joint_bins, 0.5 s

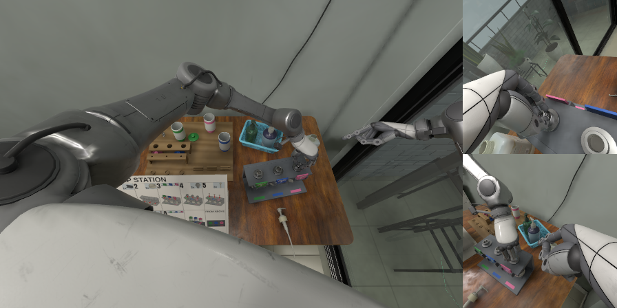R joints 35 44 -21 85 93 -84 -9, 619 -263 300, -47 33 -82, 68 73 -10, 0, tips 27 85 103, 30 114 134, 5 43 70, -11 40 63. L joints 69 20 -101 62 -51 29 109, 575 -100 163, 4 -1 -100, 9 100 -1, 8, tips 17 -39 133, 26 -62 135, 7 -63 135, -11 -46 60. Torso joints 913. Base. Head 22 58. Camera 121 23 847, 49 20 -85, 37 -93 0

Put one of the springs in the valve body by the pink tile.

128 128 128 128 128 128 128 0 128 128 128 128 128 128 128 128 128 128 128 128 128 128 128 128 128 128 128 32 128 135 130 128 124 129 128 123 129 128 128 128 128 128 128 128 128 128
